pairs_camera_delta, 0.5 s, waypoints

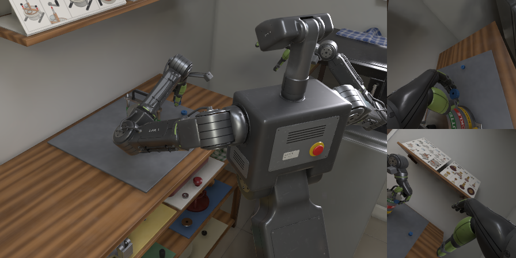R 287 -282 1494, -68 40 61, -62 -77 -19, 96, tips 15 -13 123, 21 105 124, 4 106 125, -13 107 121, -27 101 104. L -64 -108 1482, -20 81 55, -4 56 -83, 19, tips 16 -30 124, 24 -65 126, 6 -63 125, -10 -43 56, -22 -42 51. Base. Camera 933, 5 -83 -56

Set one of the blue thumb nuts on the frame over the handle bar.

R: position x=-1 y=+0 z=+0 grip=-1 thumb thumb_x=+0 thumb_y=+0 thumb_z=+0 index index_x=+1 index_y=-1 index_z=+0 middle middle_x=+0 middle_y=+1 middle_z=+0 ring ring_x=+0 ring_y=+0 ring_z=+0 little little_x=-1 little_y=+3 little_z=-2 | L: position x=-57 y=-5 z=-82 rotation rx=-0.5 ry=+0.3 rz=-0.4 grip=-14 thumb thumb_x=+1 thumb_y=-9 thumb_z=-2 index index_x=-1 index_y=+7 index_z=-2 middle middle_x=+0 middle_y=+4 middle_z=-1 ring ring_x=+0 ring_y=+0 ring_z=+0 little little_x=+0 little_y=+0 little_z=+0 | base forward=+0 left=+0 turn_left=+0.0
